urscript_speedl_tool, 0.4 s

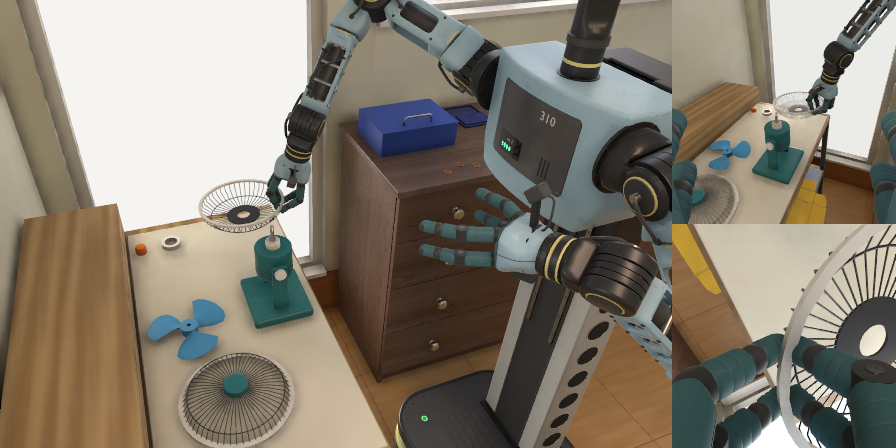R -115 749 1103, -29 96 0, -96 -29 -1, 0, tips 19 -4 129, 19 6 130, -19 6 131, -19 -3 129. L 181 458 636, -69 15 70, 72 4 70, 112, tips 19 66 131, 19 -66 131, -19 -66 131, -19 66 131. Base. Camera 883, 1 59 81, 100 -2 0

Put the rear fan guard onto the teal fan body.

speedl(in_tool([0.138, -0.007, -0.208, -0.05, 0.08, -0.21]), a=5) # right
rq_move(255) # right
set_thumb([-0.002, 0.001, 0.002]) # right
set_index([0.000, 0.000, 0.000]) # right
set_middle([0.000, 0.000, -0.003]) # right
set_ring([0.000, 0.000, 0.000]) # right
speedl(in_tool([0.000, 0.000, 0.000, 0.00, 0.00, 0.00]), a=5) # left
rq_move(0) # left
set_thumb([0.000, 0.000, 0.000]) # left
set_index([0.000, 0.000, 0.000]) # left
set_middle([0.000, 0.000, 0.000]) # left
set_ring([0.000, 0.000, 0.000]) # left
set_base([0.000, 0.000, 0.000])
